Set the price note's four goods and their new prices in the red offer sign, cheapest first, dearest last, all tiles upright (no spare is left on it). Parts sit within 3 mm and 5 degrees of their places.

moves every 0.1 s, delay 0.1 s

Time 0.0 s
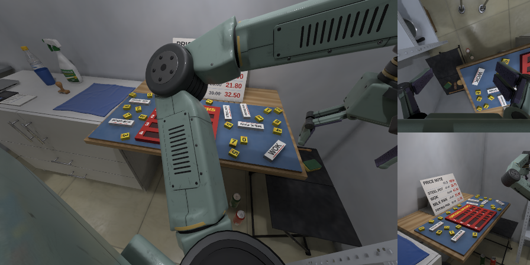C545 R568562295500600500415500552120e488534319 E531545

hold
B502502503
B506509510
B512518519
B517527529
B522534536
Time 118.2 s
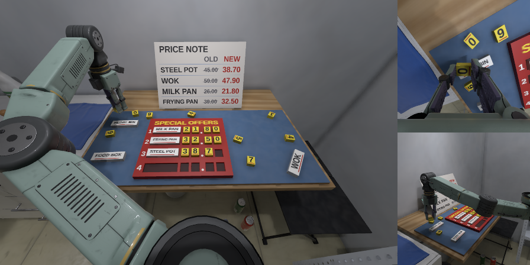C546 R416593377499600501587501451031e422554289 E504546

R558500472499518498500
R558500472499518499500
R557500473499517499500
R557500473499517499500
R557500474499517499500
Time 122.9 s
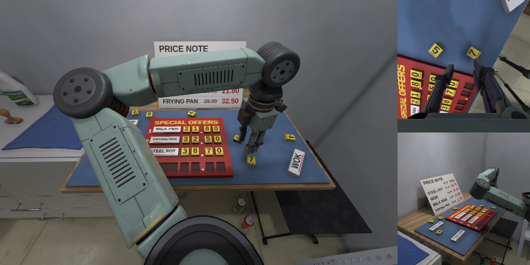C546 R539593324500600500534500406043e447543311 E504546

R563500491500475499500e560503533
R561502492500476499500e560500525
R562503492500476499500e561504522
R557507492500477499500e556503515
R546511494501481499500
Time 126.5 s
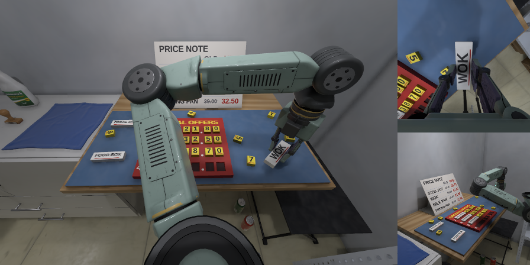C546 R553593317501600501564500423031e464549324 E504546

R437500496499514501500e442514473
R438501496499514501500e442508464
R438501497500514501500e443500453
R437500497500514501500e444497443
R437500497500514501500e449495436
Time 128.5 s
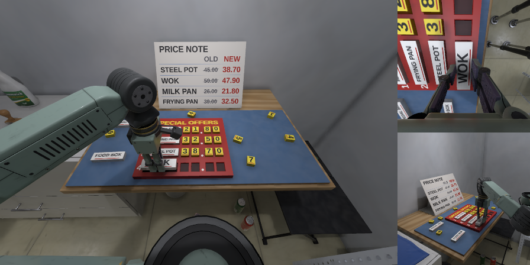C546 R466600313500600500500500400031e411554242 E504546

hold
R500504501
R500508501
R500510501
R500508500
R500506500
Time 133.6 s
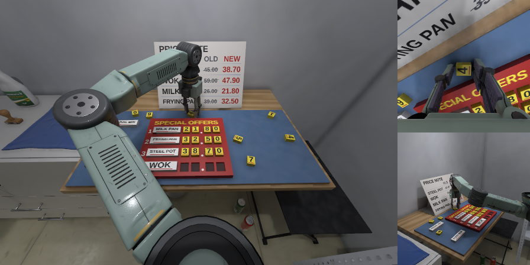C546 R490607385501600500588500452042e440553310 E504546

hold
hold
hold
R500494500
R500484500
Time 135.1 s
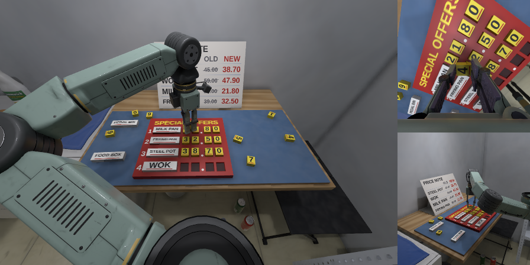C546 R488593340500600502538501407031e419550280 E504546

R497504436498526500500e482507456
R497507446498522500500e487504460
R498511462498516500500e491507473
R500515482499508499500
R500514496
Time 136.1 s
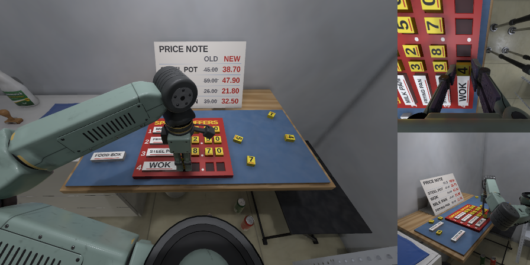C546 R486600313500600500500500400031e412556264 E504546

R500504500
R500508500500501500500
R500510500
R500509500
R500506500
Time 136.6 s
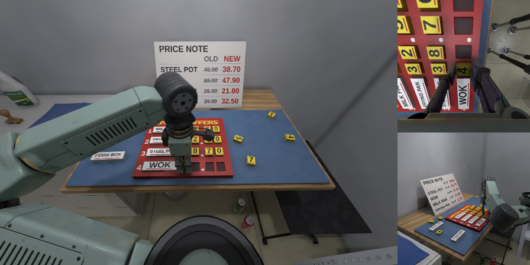C546 R486603313500600500499500400031e412558264 E504546

R500504500
hold
hold
hold
R500501500500500500511
hold
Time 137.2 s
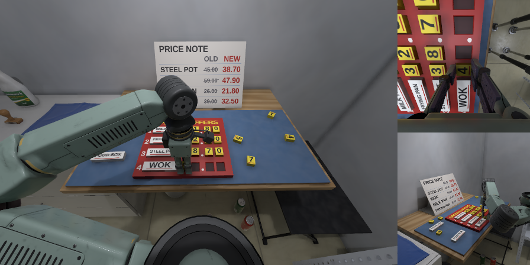C546 R486604313501600500499500400031e412559264 E504546

hold
hold
R500496500
R500489500
R508481501500501500500
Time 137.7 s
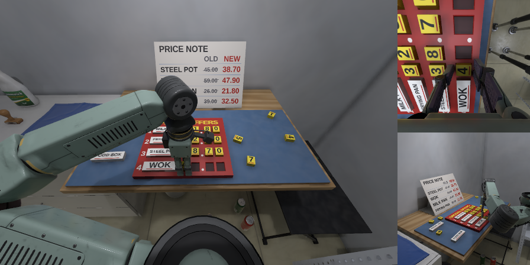C546 R486604313501600500500500400043e412559264 E504546

R522475503500503500500
R540476505500505500500
R556482507500506500500
R565491508499507500500
R567497508500507500500e543485567
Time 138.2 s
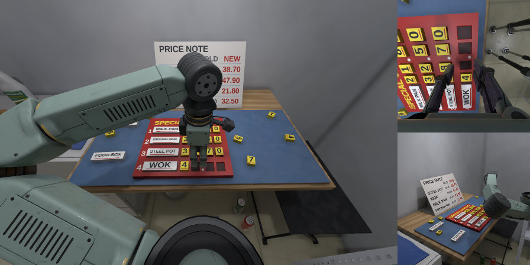C546 R504593315500600500492500400043e424544284 E504546

R568501508500507499500e548496568
R568503508500506499500e553505567
R562507508500506499500e552503554
R552512506500505499500e545505541
R533515504501503499500e529514529
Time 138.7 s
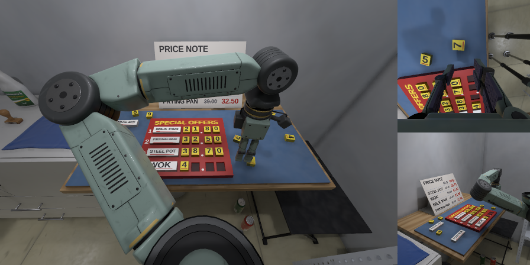C546 R537594319499600499481499402043e450544313 E504546

R516517502501502499500e514521520
R504516501e502517509
R500511501e498509502
R500506500
hold
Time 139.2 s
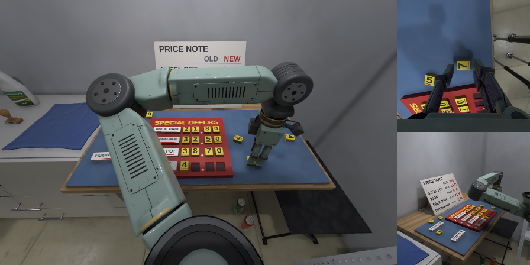C546 R543601319500600500479500402043e454549319 E504546

hold
hold
R500506501
R500512501500501500500
R500515500
R500512500
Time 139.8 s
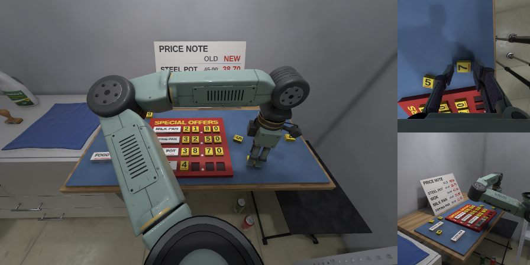C546 R543604320500600500478500402043e453551319 E504546

R500507500
R500503500
hold
hold
R500500500500500500460
R500500500500500500460
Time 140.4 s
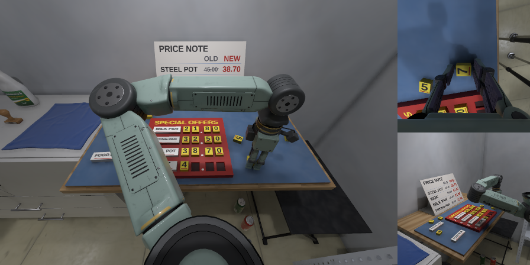C546 R543607319500600500478500403043e453552319 E504546

R500500500500500500460
R500500500500500500462
hold
hold
R500498500
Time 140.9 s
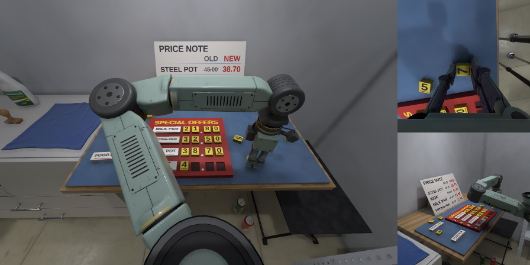C546 R543607319500600500478500403032e453552319 E504546

R500489500
R498479500
R488473499500498500500
R476472497500496500500
R461477494499494500500
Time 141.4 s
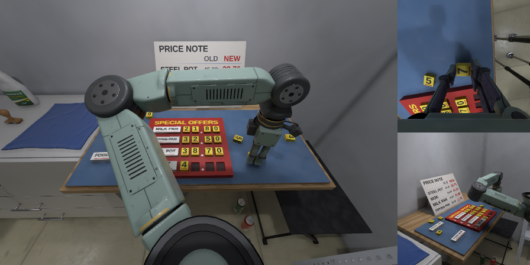C546 R540599319500600500480500402031e449549315 E504546

R450484492499493501500
R444492492499493501500
R442497492500493501500e453507451
R441501492500493501500e455504442
R443503492500492501500e461499436
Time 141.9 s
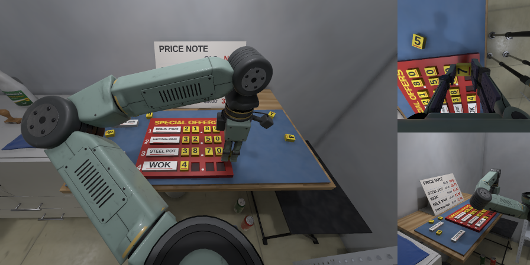C546 R517593316501600500490500401031e430552299 E504546

R452505493499493500500e471499441
R461508494499495500500e479504453
R478512496e488509476
R491515499500499501500
R499513500
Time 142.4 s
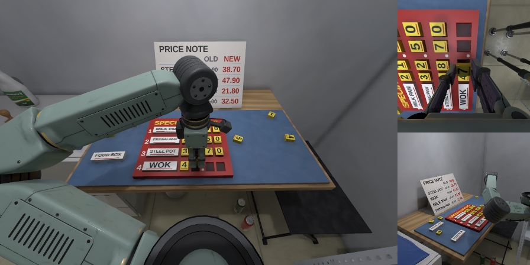C546 R495597313501600500500500400031e415555274 E504546

R500508500
hold
hold
hold
R501504501
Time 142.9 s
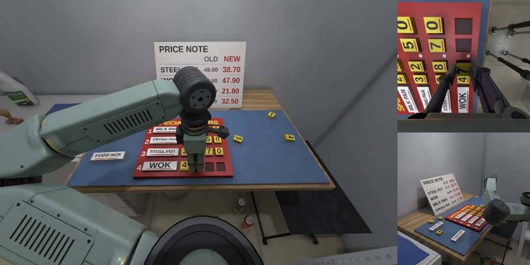C546 R495600313500600500500500400031e415556274 E504546

R501508501
R501510500
R500509500
R500507500
R500505500
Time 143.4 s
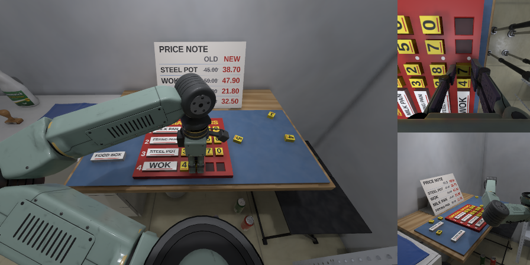C546 R495604313500600500500500400031e415558275 E504546

hold
hold
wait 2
R500501500500500500510
R500501500500500500507
hold
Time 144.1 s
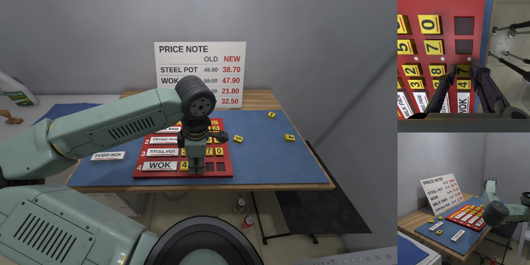C546 R495605313500600500500500400033e415558275 E504546

hold
R500496500
R500489500
R495481505500495500500
R488476515500486500500
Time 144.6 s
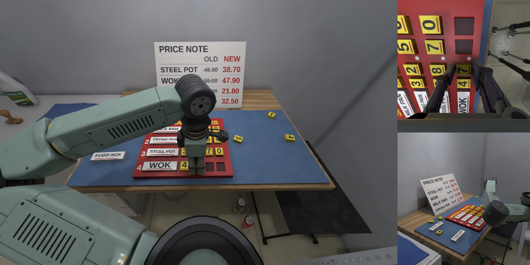C546 R495603313500600500500500400039e415557275 E504546

R478477528499478500500
R470483539500473500500
R464491544500470500500
R462496547500468500500
R462499547500469501500
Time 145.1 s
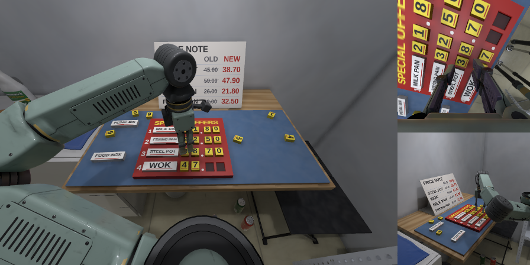C546 R484593328501600500538499407039e416551272 E504546

R462500548501469501500
R462500548501469501500
R462500548501468501500
R462501548501469501500
R462501548501469501500
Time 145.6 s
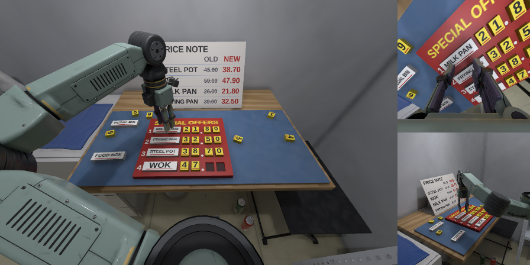C546 R465593353501600499581499441039e419548277 E504546

R462502549501468501500
R462503548501468501500
R466507543502471501500
R471511537502475501500
R482515524501483501500
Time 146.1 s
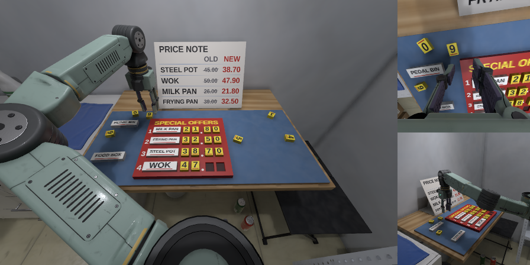C546 R444595378501600499600499497039e427548293 E504546

R492517511
R498516504
R500511500
R500506500
hold
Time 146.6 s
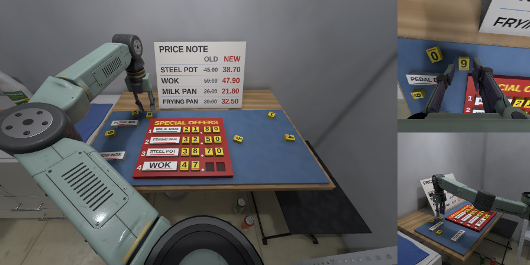C546 R441601383500600500600500507039e427551295 E504546

hold
hold
R501506501
R501511501500501500500
R501515500
R500513500
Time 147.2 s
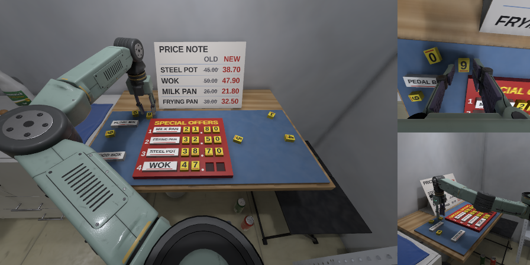C546 R441604383500600500600500507039e427552295 E504546

R500508500
hold
hold
hold
R500500500500500500462
hold
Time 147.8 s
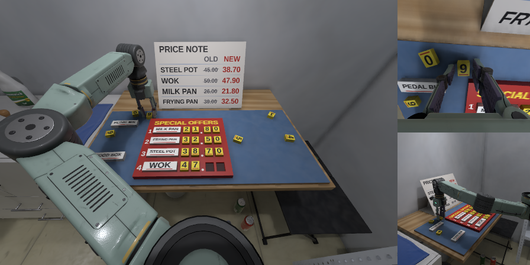C546 R441607383500600500600500506039e426554294 E504546

hold
hold
hold
hold
R500494500
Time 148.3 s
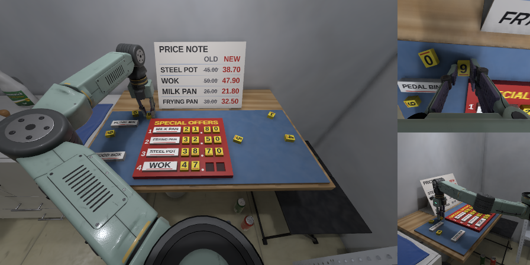C546 R441607383500600500600500506026e426554294 E504546

R500484500
R505474495
R514470486
R525474473500501500500
R536480462
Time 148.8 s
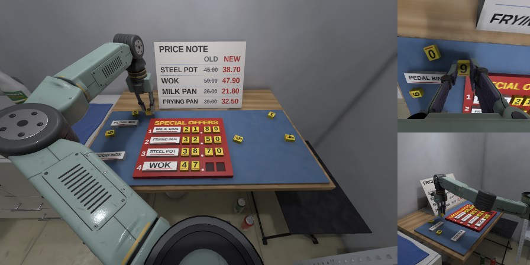C546 R445597380500600501600500506025e426548290 E504546

R543488455
R546495452499501499500e490495475
R545499453e489506481
R546501453499502499500e491505484
R546500452e495498485
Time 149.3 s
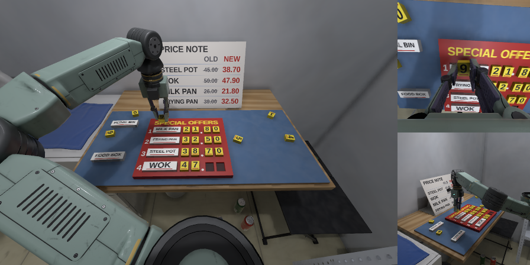C546 R464593359500600501600500504025e422544279 E504546

R546500452e498495488
R546500451498501499500e496506497
R546500453e498507503
R546501453499501499500
R546502453499501499500
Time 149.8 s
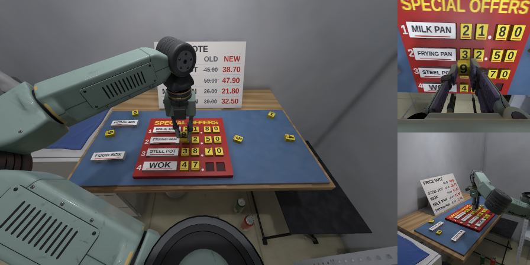C546 R489593332499600501600501502025e420544275 E504546

R543504456499502499500e504503515
R536506463e504508520
R525510475e503506516
R512513488
R504514496
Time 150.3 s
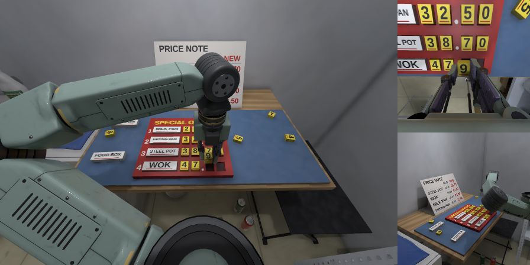C546 R506596314500600501600500500025e422544281 E504546

R501511500
R500506500
R500502500
hold
hold
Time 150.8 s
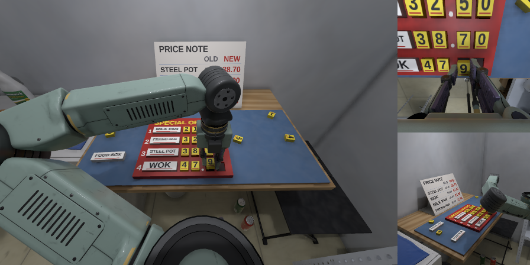C546 R507600313500600500600500500025e422545281 E504546

R500504500
R500508500
R500510500
R500509500
R500507500
R500504500
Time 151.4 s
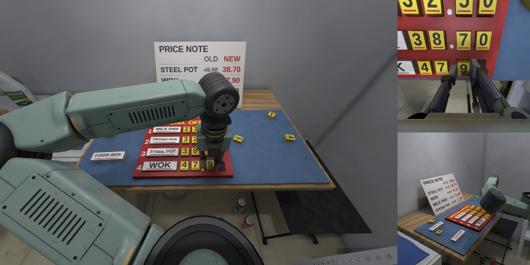C546 R507603313500600500600500500025e422547282 E504546

R500502500
hold
hold
R500501500500500500511
hold
hold
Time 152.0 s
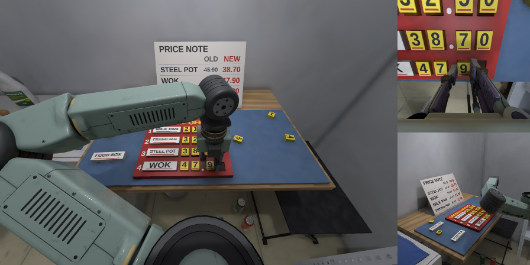C546 R506604313500600500600500500028e422547282 E504546

hold
hold
hold
R500496500
R500489500
R493481506500495500500
